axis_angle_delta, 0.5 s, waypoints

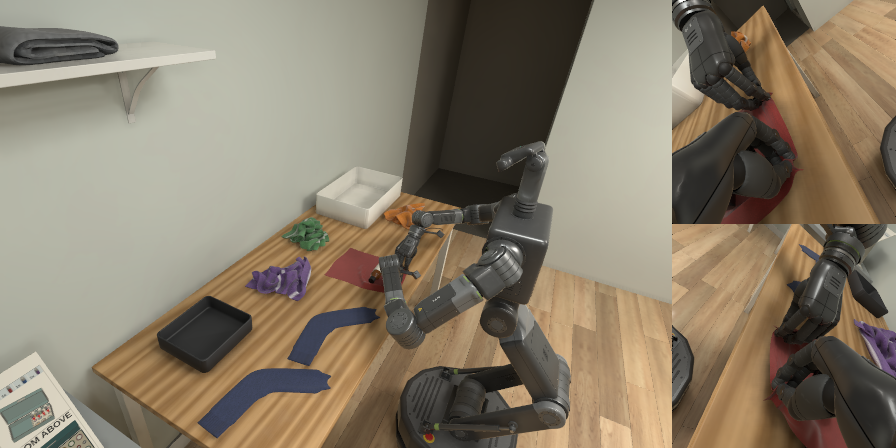R 374 -108 42, 0 2 -100, 18 98 2, 0, tips 14 51 120, 23 55 125, 3 57 125, -12 51 122, -27 53 110. L 372 22 15, 1 -4 -100, -9 99 -4, 0, tips 15 -49 120, 22 -58 126, 3 -57 125, -12 -53 122, -28 -54 109. Base. Camera 20 1278 1052, 39 -77 -50, -88 -48 5

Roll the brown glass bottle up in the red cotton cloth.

right position: 0.5 0.0 0.7; rotation: -0.27 -0.56 -0.78 0.1; thumb: 0.6 2.7 -1.8; index: -0.4 -2.2 -1.1; middle: 0.1 -1.1 -0.5; ring: 0.0 0.1 0.0; little: 0.0 0.0 0.0
left position: 0.6 0.1 2.5; rotation: 0.88 0.39 0.26 0.2; thumb: 0.6 -3.0 -1.9; index: -0.3 2.6 -1.2; middle: 0.1 1.2 -0.5; ring: 0.0 0.1 0.0; little: 0.1 0.1 0.0
base: 0.0 0.0 0.0
